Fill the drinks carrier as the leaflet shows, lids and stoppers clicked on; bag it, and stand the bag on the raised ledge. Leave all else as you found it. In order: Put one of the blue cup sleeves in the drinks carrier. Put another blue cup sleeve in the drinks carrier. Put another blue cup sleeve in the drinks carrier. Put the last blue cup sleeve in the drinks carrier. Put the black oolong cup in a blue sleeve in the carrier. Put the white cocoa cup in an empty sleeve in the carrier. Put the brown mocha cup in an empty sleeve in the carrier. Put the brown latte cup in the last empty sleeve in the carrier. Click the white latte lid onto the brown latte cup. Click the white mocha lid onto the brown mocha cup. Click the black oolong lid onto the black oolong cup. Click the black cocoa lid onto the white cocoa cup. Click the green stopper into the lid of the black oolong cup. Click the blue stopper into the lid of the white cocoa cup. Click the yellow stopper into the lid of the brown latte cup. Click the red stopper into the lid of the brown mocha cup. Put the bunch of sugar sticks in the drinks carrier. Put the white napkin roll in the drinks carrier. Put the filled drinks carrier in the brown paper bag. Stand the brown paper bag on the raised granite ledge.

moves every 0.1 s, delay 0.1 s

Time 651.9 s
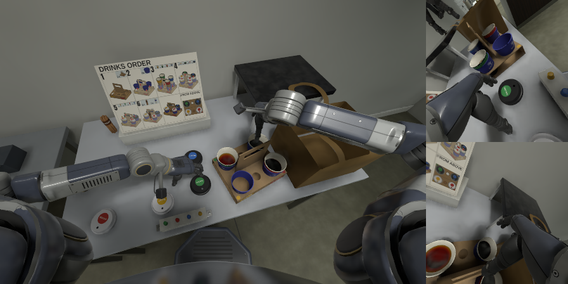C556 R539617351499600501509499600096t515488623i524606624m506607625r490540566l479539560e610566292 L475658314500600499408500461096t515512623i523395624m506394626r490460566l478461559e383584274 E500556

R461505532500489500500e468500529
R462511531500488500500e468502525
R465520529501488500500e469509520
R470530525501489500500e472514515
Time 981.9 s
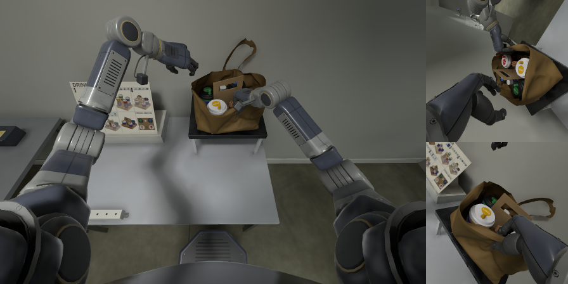C556 R528627378494599513458486590000t514541625i524547625m506550626r490543556l478542551e588605289 L473591394500581559400500500041t515481624i524425625m506425625r490460566l479461559e417585307 E500556

R500503498
R500503498
R500501498
hold
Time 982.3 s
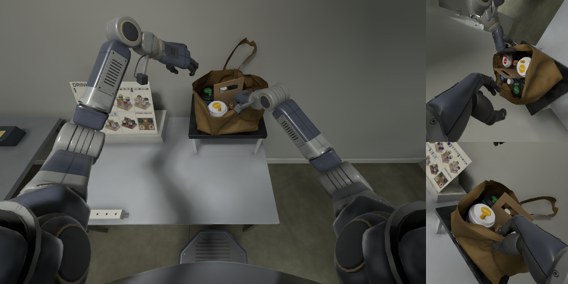C556 R528629378494599513458486590000t514541625i524547625m506550626r490543556l478542551e588606288 L473591394500581559400500500041t515481624i524425625m506425625r490460566l479461559e417585307 E500556

hold
hold
hold
hold
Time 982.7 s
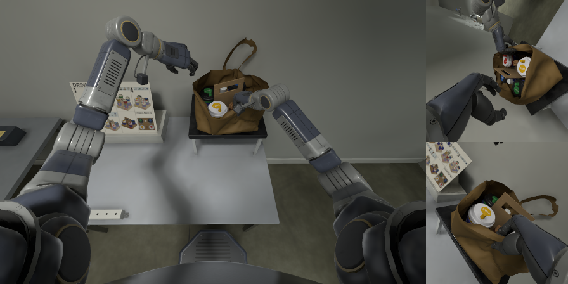C556 R528629378494599513458486590000t514541625i524547625m506550626r490543556l478542551e588606288 L473591394500581559400500500041t515481624i524425625m506425625r490460566l479461559e417585307 E500556

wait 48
R499502498t507543476m498479486
R499503498t505530486i497494497m499489492r500500502l500499501
Rt502502497i501514502m500509498r500499504l501499503
R500498498t501480499i501524501m500518499r500499506l501498507
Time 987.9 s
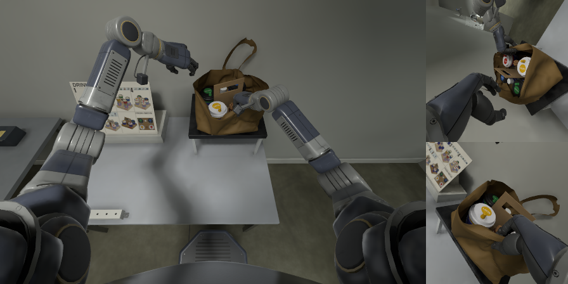C556 R528630378494599513458486590000t514541625i523547625m506551626r490543557l478542551e588606288 L473591394500581559400500500041t515481624i524425625m506425625r490460566l479461559e417585307 E500556

R500487498t501476500i501524500m499521500r500499504l501498506
R500476499t500475499i500516499m500517500
R500472499t500491499i500506499m500507500r500500502l500500502e504485512
R501471498t500499500i500501500l500500502e505484512
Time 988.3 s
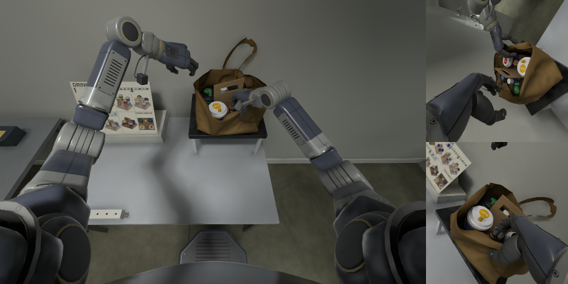C556 R528625378494599513458486590039t515519624i524573625m506573625r490541562l479539558e588604290 L473591394500581559400500500041t515481624i524425625m506425625r490460566l479461559e417586307 E500556

R503470496t500503501r500500502e505486510
R505469493e505487508
R510469486r500499501e509489502
R516470479r500499501
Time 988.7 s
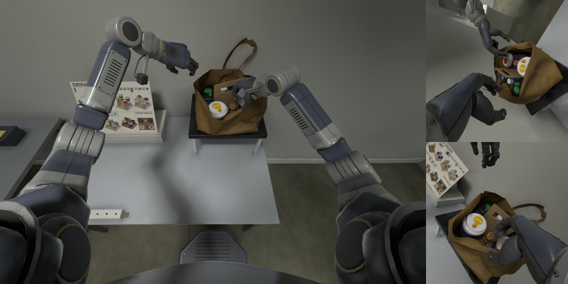C556 R529612376494599513458486590041t515519625i524574625m506575625r490541565l479539560e591598293 L473591394500581559400500500041t515481624i524425625m506425625r490460566l479461559e417585307 E500556

R519471474 L500499498
R520472473
R521473473
R519475475
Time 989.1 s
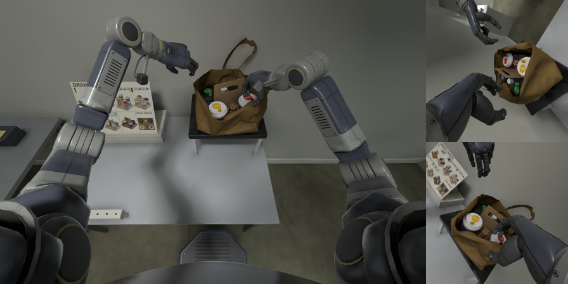C556 R537599366494599513458485590040t515519625i524574625m506575625r490540566l479539560e597596290 L473591394500581559400500500041t515481624i524425625m506425625r490460566l479461559e417586307 E500556

R511485484
R503495494
hold
hold
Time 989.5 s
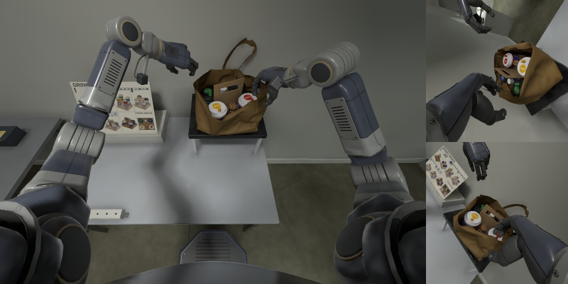C556 R542593360494599513458485590040t515519625i524574625m506575625r490540566l479539560e601594288 L473590394500581559400500500041t515481624i524425625m506425625r490460566l479461559e417585308 E500556

hold
hold
hold
hold
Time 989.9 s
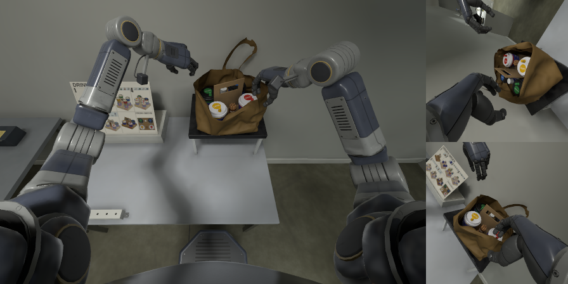C556 R542593360494599513458486590040t515519625i524574625m506575625r490540566l479539560e601594288 L473591394500581559400500500041t515481624i524425625m506425625r490460566l479461559e417585307 E500556

hold
hold
hold
hold
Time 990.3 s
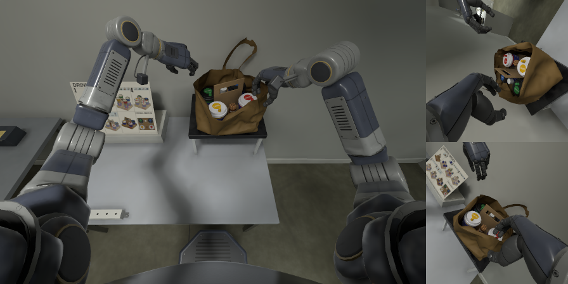C556 R542593360494599513458486590040t515519625i524574625m506575625r490540566l479539560e601594288 L473591394500581559400500500041t515481624i524425625m506425625r490460566l479461559e417585308 E500556

hold
hold
hold
hold
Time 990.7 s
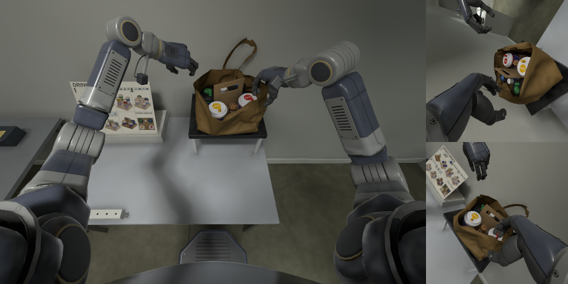C556 R542593360494599513458486590040t515519625i524574625m506575625r490540566l479539560e601594288 L473591394500581559400500500041t515481624i524425625m506425625r490460566l479461559e417585307 E500556

done
